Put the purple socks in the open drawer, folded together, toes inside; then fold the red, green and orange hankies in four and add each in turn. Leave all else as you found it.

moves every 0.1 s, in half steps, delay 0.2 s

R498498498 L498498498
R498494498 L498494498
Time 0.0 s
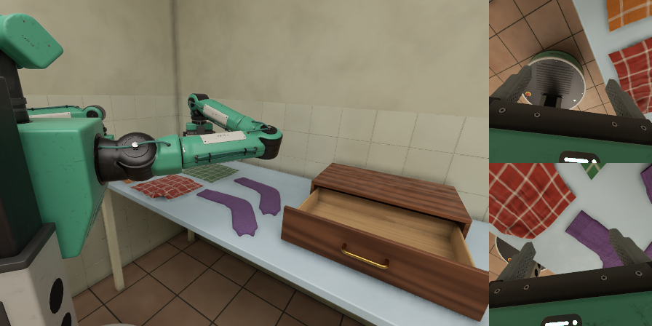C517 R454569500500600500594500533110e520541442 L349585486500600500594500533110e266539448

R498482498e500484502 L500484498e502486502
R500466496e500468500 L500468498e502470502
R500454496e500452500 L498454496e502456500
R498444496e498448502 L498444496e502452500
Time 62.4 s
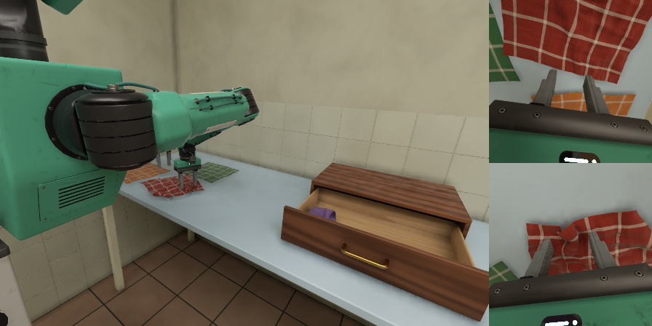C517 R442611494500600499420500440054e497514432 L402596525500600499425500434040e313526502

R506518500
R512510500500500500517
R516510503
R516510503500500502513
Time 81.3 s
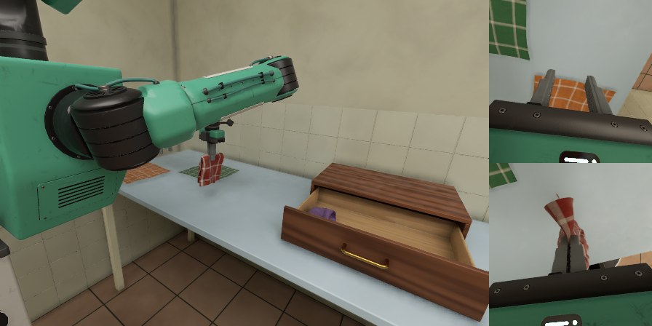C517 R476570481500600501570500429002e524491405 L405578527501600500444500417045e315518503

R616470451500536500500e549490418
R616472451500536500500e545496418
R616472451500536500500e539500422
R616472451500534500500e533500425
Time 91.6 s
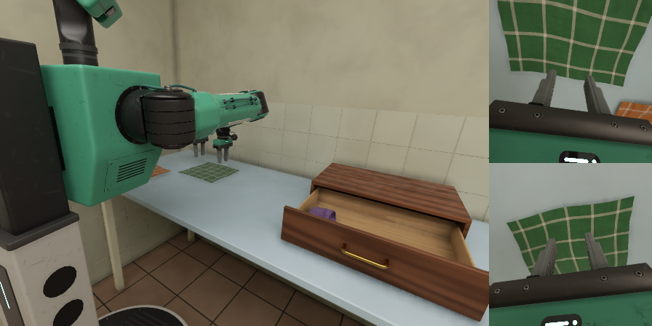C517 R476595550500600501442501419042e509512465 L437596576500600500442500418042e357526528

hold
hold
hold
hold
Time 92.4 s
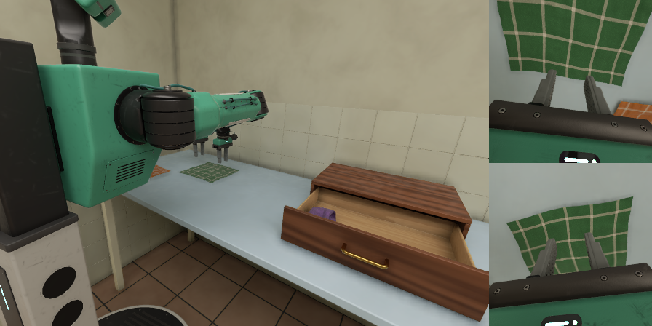C517 R476595549500600501442501419042e508513465 L437595575500600500442500418042e357527528

R502534502500504500500 L496534502500494500500
R504558504500506500500 L494558506500490500500
R506572504498508500500 L494572508500488500500
R504570502498506500500 L496568506
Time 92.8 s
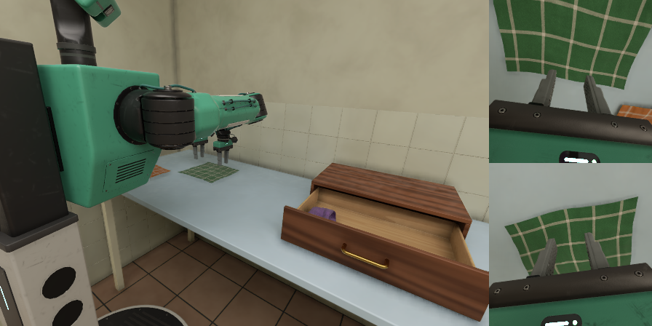C517 R477604550500600500439500421042e507517466 L436604576500600500447500415042e358530527

R502554500500504500500 L498554502500496500500
R500540498 L500538498
R500530498502500500490 L500528496500500500490
R500516500 L500516498
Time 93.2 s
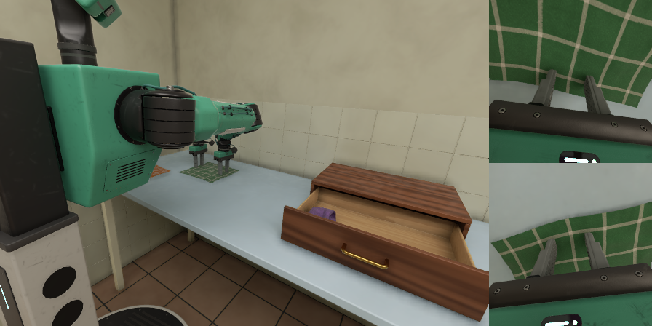C517 R477614551500600499437500422042e503526467 L436615577500600500449500414042e361537525

R502512498500500500490 L500512500500500500490
R502512500 L500512502500500500490
R504512500500500500492 L500512502500500500490
R504512502 L500512502500500500492
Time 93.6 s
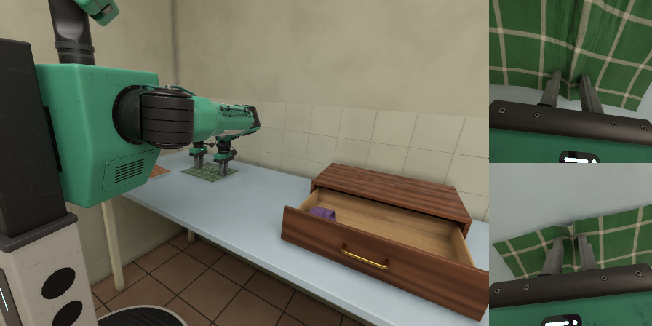C517 R477615551500600500437500422022e502527468 L436615577500600500449500414022e363538525

R504512500500500500493 L502512502500500500491
R504512500500500500493 L502512502500500500493
R504512500 L500512502
L500510502500500500495
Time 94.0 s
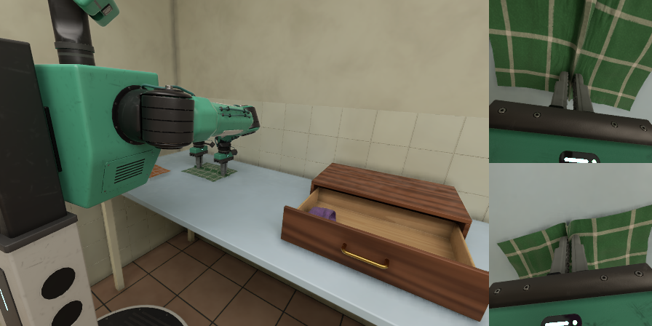C517 R477615551500600500437500422005e502527468 L436615578500600500449500414005e364538525

R504508500 L500508502
R504500500 L500498502e506492500
R502488500 L498488500
R500476498500500500495 L498476498
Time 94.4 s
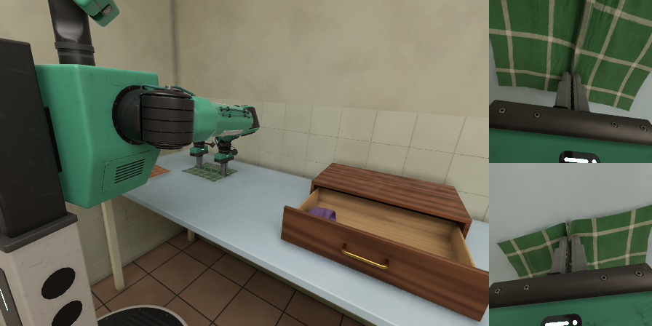C517 R478615552500600500437500422004e502527468 L437615578500600500449500414002e364538525

R500468496 L498468496
R500476494 L498474494
hold
hold
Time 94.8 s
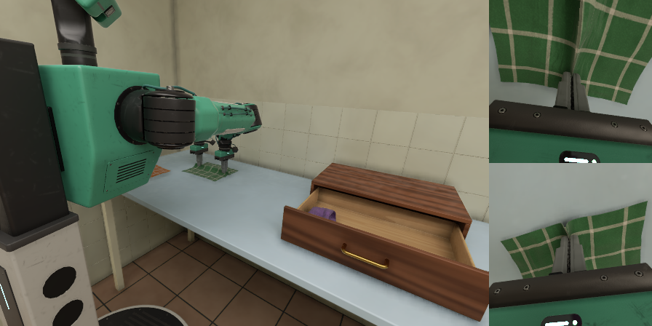C517 R478610552500600500437500422002e504524467 L436611578500600500449500414002e362535526

L500500500
hold
hold
hold
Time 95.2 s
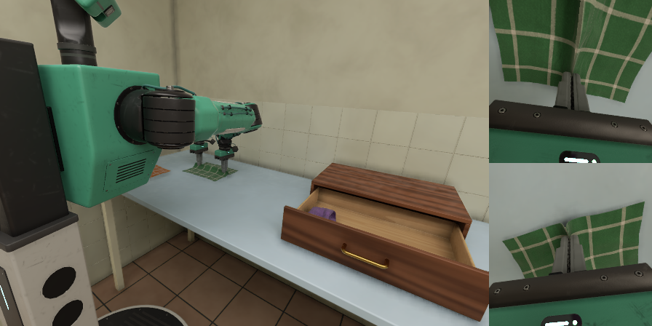C517 R478611552500600500437500422002e504524467 L436611578500600500449500414002e362535526

hold
hold
hold
R500498496
R502498496
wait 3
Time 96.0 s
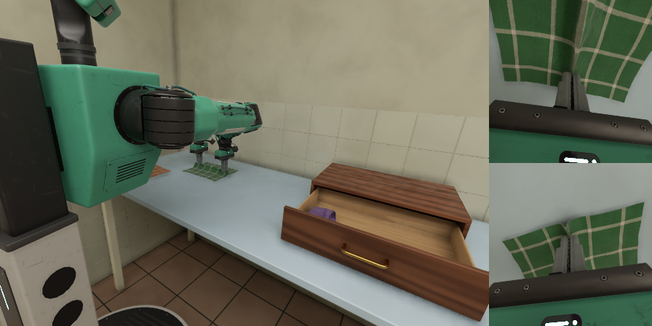C517 R478611552500600500437500422002e504524467 L436611578500600500449500414002e362535526

R500478494500498500500 L500478496
R500454492500496500500 L502454494
R502424490500492500500 L502424490502502500500
R503404486500490500500 L504404488500504500500
R505392480500490500500 L509390482500506500500e496444506
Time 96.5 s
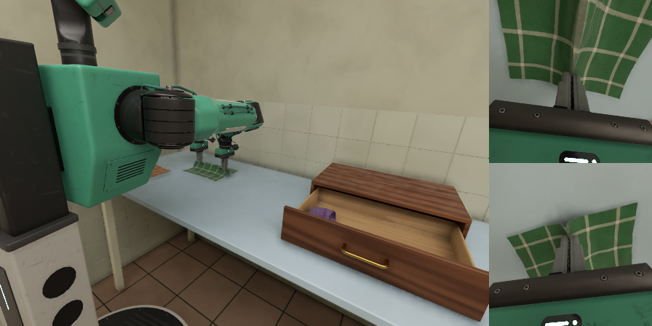C517 R479605551500600500439500421002e507519466 L437605578500600500449500414002e360531527

R509396468498492500500e529434477 L513396471500506500500
R527430435498494500500 L529430437500504502500
R540468402 L542468404500504500500
R541504384502500498500 L543504388504504498500
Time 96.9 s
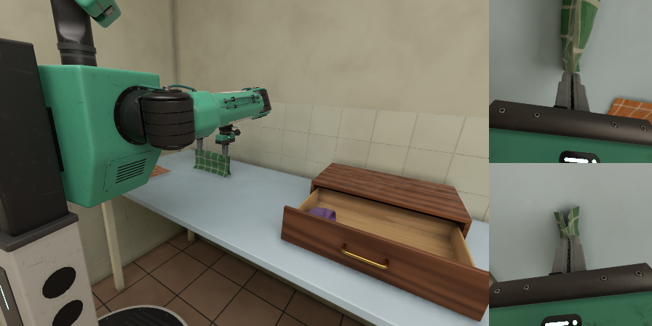C517 R481583544500600500444500417002e515505460 L440583571500600500446500416002e358520528

R528524389506502496500 L530524393506502496500
R500546408512502492500 L500546412512502492500
R475556429516500489500 L475558433517500487500
R458560440519500487500 L458560442517500485500e432528499
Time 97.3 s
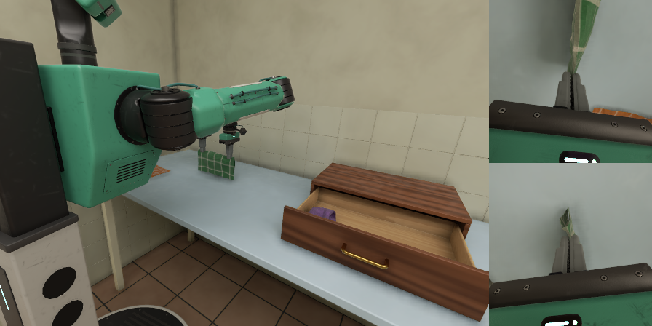C517 R487587522503600506444506418002e531501445 L446588550503600506444507417002e354523528

R456556440519500487500 L456558442517500487500e438524498
R459554436516500489500 L458554438518500489500
R461554434516500489500 L461556436516500489500
R462552440516500489500 L460552440516500491500
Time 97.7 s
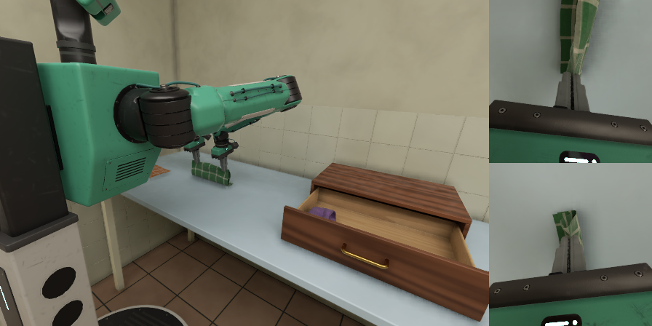C517 R478599510513597518445522419002e532502445 L437600538513597519446523419002e340528528

R462550444514500491500 L462552446514500491500
R472546457508500494500 L472546461
R483536471504500498516e492526512 L481538473504500498516
R491522484e492510510 L489520484
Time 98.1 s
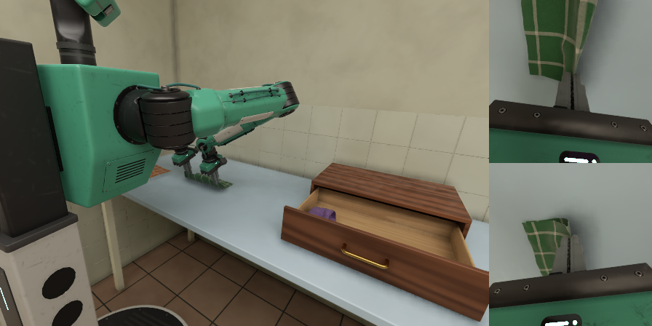C517 R471609500519594527447533422002e530508448 L431610527519594528447533422002e332535526

R494506488500500500514e494502506 L494506488500502500518
R494498490e498502502 L494498490
R493494486 L491496484498500500503
R485486477494500504500 L485488475494500504500
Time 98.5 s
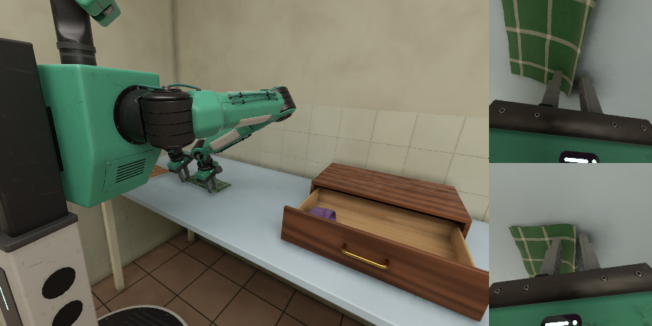C517 R469613497519594528447534422026e529510449 L429613524519594529447534423025e331537526

R479472469488498508509 L477474471490500508506
R477454467480488511500 L459452484481500513500
R479440469473474515507 L442436506473500519507
R485432481469458515500 L431426535471500521500e456442498
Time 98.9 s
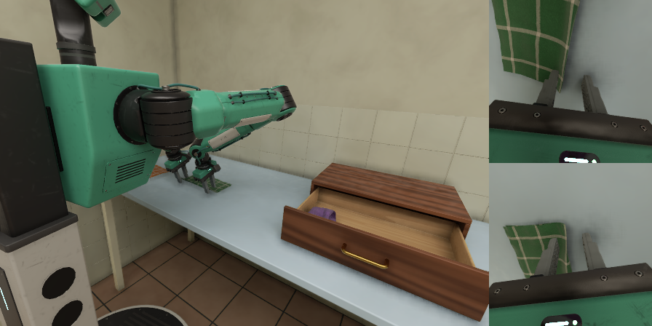C517 R465608491514597521448525418035e530506448 L423608520514597521446526420034e327534526

R492432496469448513504 L430428557471502519500e456442496
R491446518476442509500 L437446570479506513500
R487464533484438503503 L447468570488510510500
R484478545494434502500 L455488568494512506500
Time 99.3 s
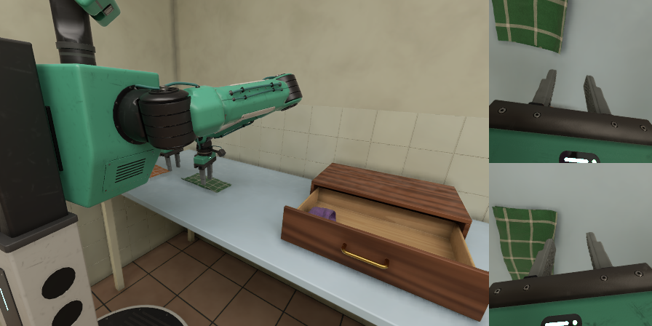C517 R463596490502600505473505404046e532498444 L411596529503600504443505418041e318523525

R482486549498432500503e473504529 L459498566498514502500
R482490551500434500500e471506531 L461502566500516500500
R480490553502434500500e471512531 L463502567502518500500
R482490551502434500500e471514529 L463504567502516500500
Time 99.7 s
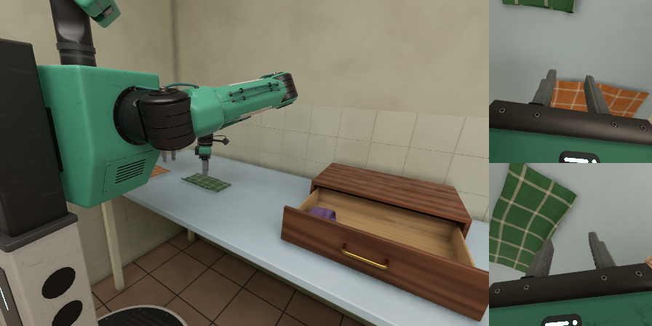C517 R460592500500600499520499402052e527499450 L402594543500600499435500424041e312522523

R484490551500434500505e469514529 L463504565502516500500
R482490549500436500500e471516527 L465502563502516500500
R484492545502442500500e471512525 L468500557502514500500
R489492534502456500500 L476500543500510500500
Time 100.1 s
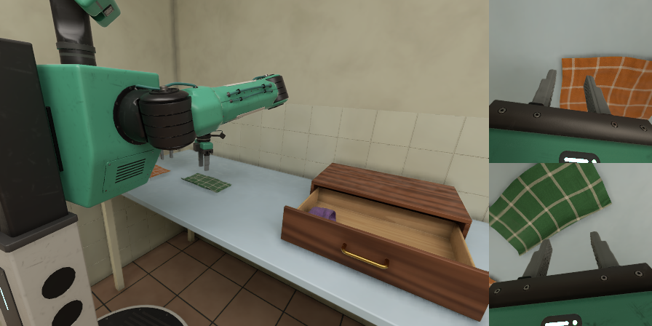C517 R456590511500600499562499422057e521501455 L394595557500600500426500432041e310522522

R493492522502470500500 L483498527500506500500
R498496510500484500500
L498498502
L502498498
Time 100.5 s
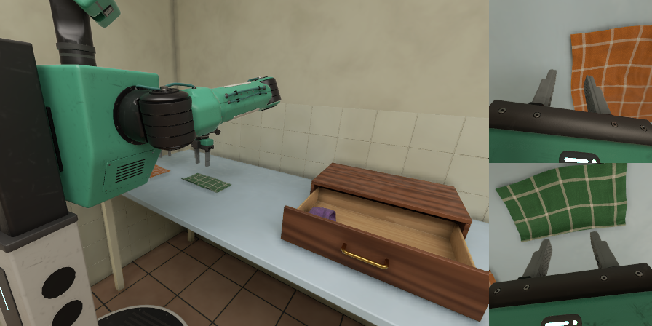C517 R454589518500600500583500444057e517502458 L389596566500600499422500437041e309522522

hold
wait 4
L502496496
hold
hold
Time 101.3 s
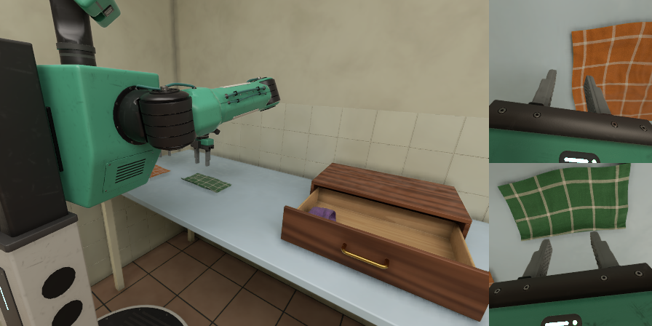C517 R453589518500600499583499444057e517502458 L389596566500600500422500437041e310522522

L500498498
R502504500
R506518502502502502500
R510538508502504502500
R516560513500504500500
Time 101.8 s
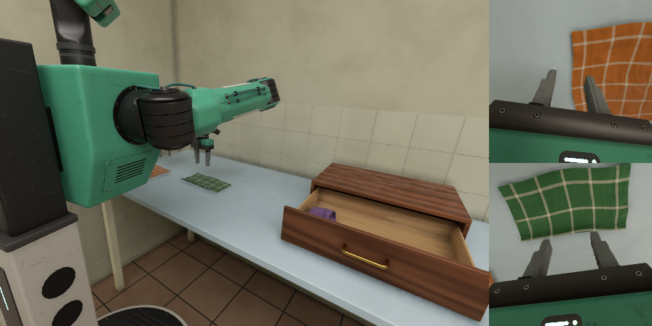C517 R454590519500600500582500443057e517503458 L389595566500600500422500437041e310522522

R517574517500504500500
R519578519502506500500
R515570515
R508554506
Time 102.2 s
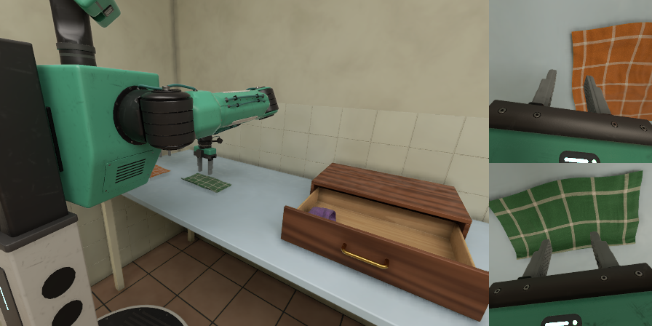C517 R458607523500600500580500440057e516513460 L389596566500600500422500437041e310522522

R502540502
R500530498500502500500
R502520498
R502510496
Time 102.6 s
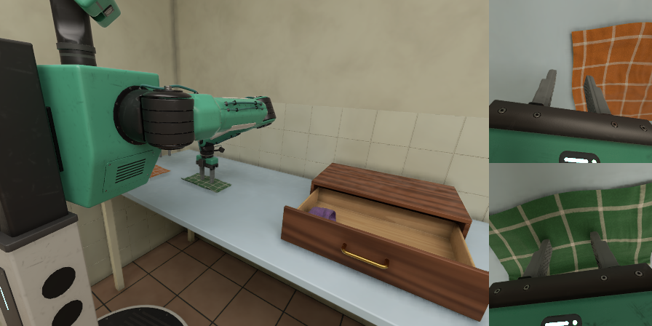C517 R458615523500600500580500439057e515519461 L389595566500600500422500437041e309522522

R502510496500500500490
hold
R500510498
hold
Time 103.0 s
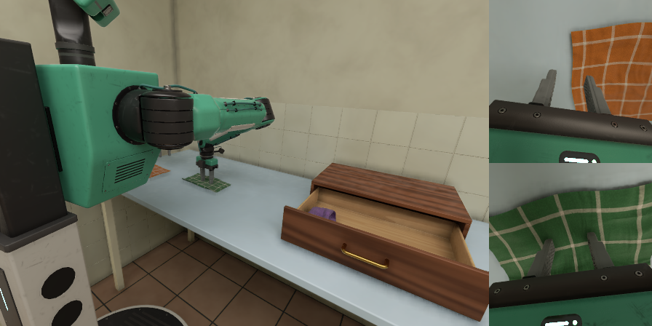C517 R458615524500600500579500439048e514519461 L389595566500600500422500437041e310522522

hold
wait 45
R502510496502500502490
R500510496
R500510498500500502497
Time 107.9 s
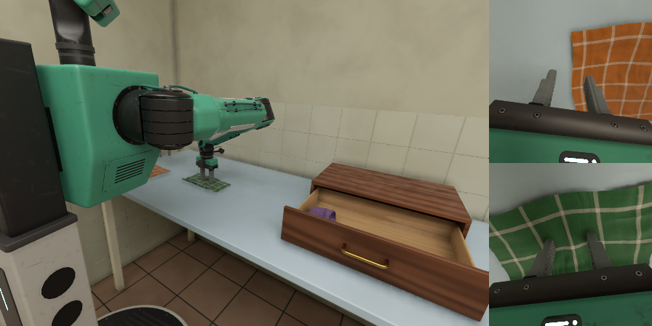C517 R458615524500600500579500439038e514519461 L389595566500600500422500437041e310522522

hold
hold
R500510496
R500510496502500500490
hold
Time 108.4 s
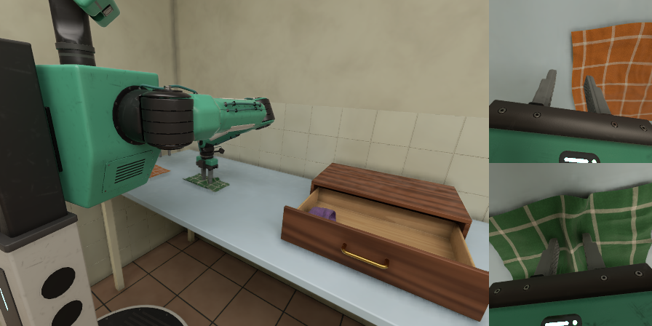C517 R458615524500600500579500439035e514519461 L389595566500600500422500437041e310522522

hold
hold
R500510498500500502490
R498510498
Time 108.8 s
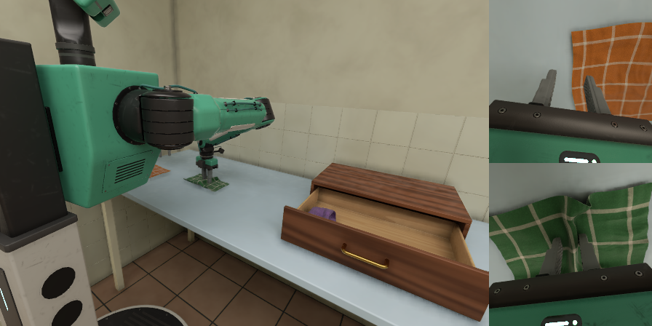C517 R458615524501600501579500439025e514519461 L389595566500600500422500437041e310522522

R498510498500500502497
hold
R500510496500498500493
R500510496500498500493
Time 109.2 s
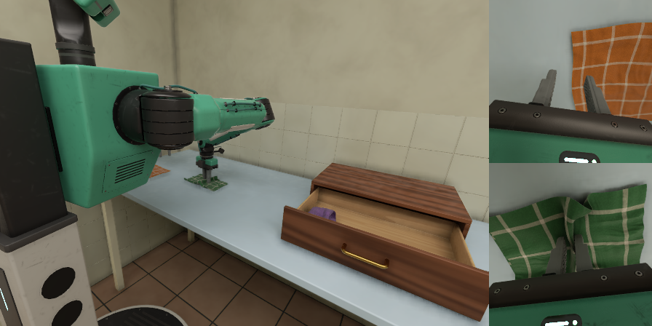C517 R458615524500600500579500439013e514519461 L389595566500600500422500437041e310522522

R500510496500500502495
hold
R500510496
R500510496500500500500
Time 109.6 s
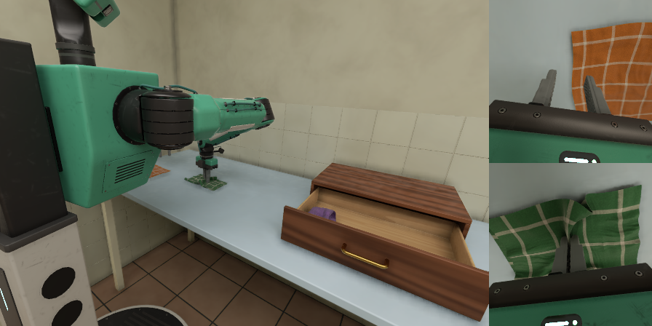C517 R458615524500600500580500439002e514519461 L389595566500600500422500437041e310522522

hold
hold
R500500496e496494502
R500484496e500488500 Le506500502
R500468498e502482500
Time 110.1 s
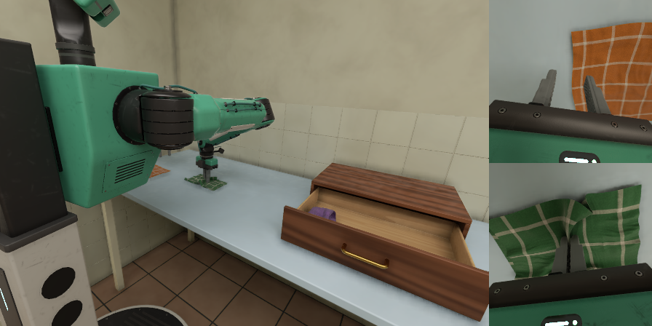C517 R458614524500600500580500439002e514519462 L389595566500600500422500437041e310522522

R500458496
R500458498
hold
hold
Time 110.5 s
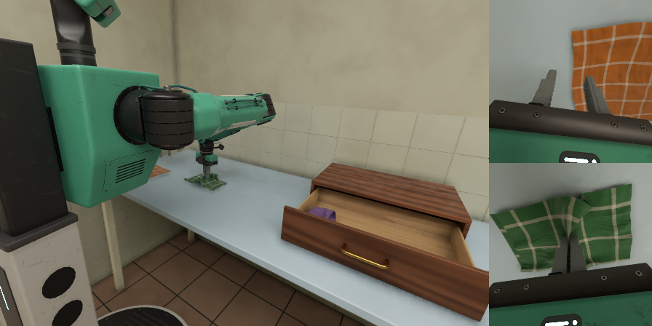C517 R458607524500600500580501439002e515514461 L389595566500600500422500437041e309522522

hold
hold
R500498496
hold
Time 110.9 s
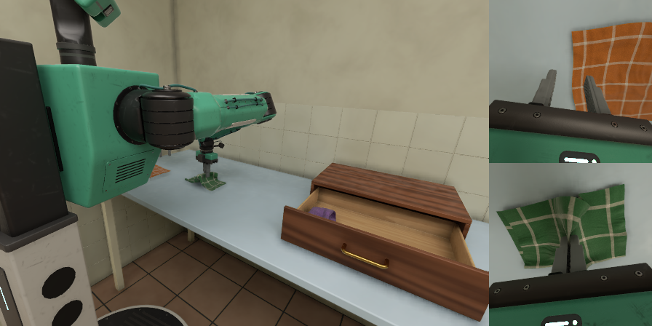C517 R458607524500600500580500439002e515514461 L389596566500600500422500437041e310522522

R502486496
R504468496
R506440496
R508414492500502500500
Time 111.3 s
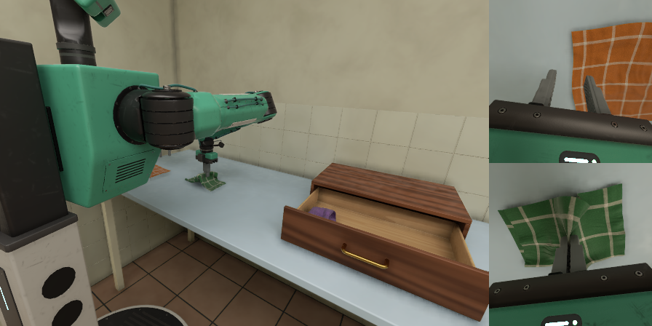C517 R458605524500600500580501439002e516512460 L389596566500600500422500437041e310522522

R512396490500504500500
R517390487500504500500
R535398475500508500500e529440465
R562416456498516500500
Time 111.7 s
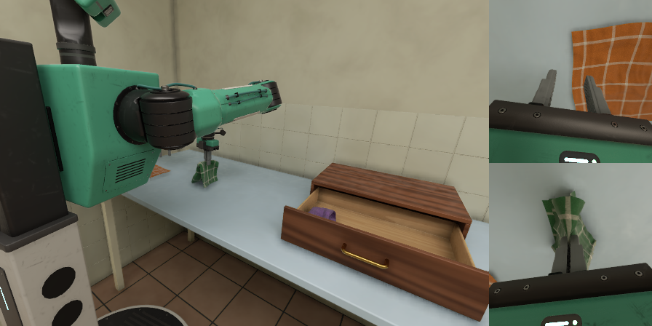C517 R460585522500600501578501438002e520501456 L389595566500600500422500437041e310522522

R588440442498524500500
R603460432500526500500
R609472428500528500500
R611474426498528500500e568488403
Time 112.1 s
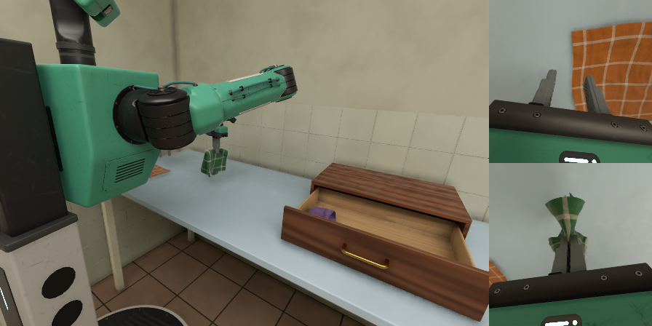C517 R476571512500600501568501427002e533493441 L389595566500600500422500437041e310522522

R609474426498528500500e560490400
R609474428498528500500e556498396
R609474428500530500500e548502396
R609474428500530498500e542504394
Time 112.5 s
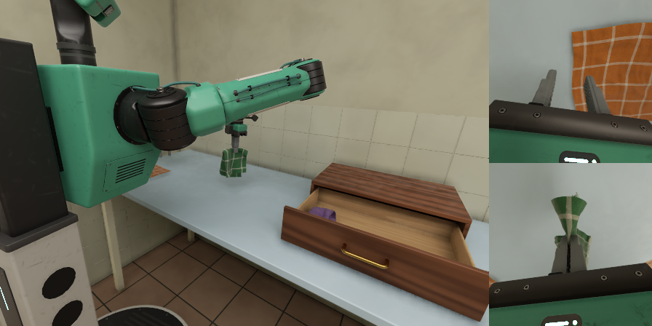C517 R499566497499600501552501415002e547491419 L389595566500600500422500437041e310522522

R609474428498528498500e536512395
R607474428498528500500e528514399
R609476430500528500500e522516399
R609476430500530498500e516518405
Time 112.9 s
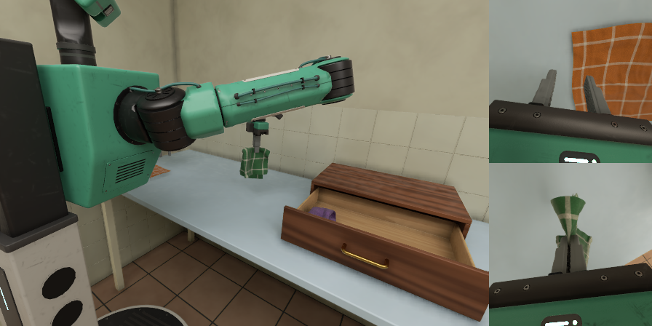C517 R522561482499600500534501406002e555493395 L390595566500600500422500437041e310522522

R609478428500530498500e512526408
R609482428498528500500e507528414
R609488428498528500500e503530422
R609492428498530498500e499528428
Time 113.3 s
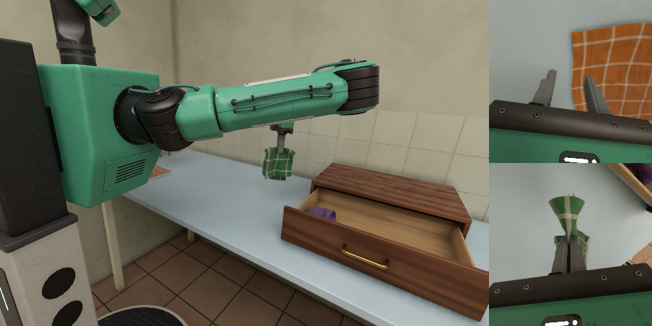C517 R545557467499600501513501401002e558498374 L390595566500600500422500437041e310522522

R609494428500530498500e497530436
R609494430500528498500e494526442
R609498430500528498500
R609498428498530498500
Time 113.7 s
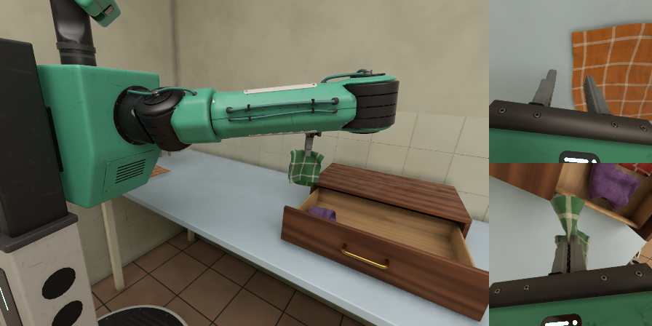C517 R568556451499600501492501400002e557504359 L390595566500600500422500437041e310522522

R611498428498530500500
R611498428500530498500
R609498430500528498500
R609496430500528498500
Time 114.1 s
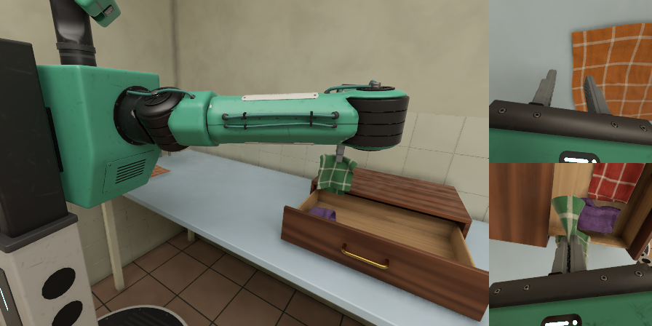C517 R591556436499600500471500404002e555510350 L390595566500600500422500437041e310522522

R609496430500530498500
R609496430498530498500
R601514436498526498500e503486520
R586544447500522498500
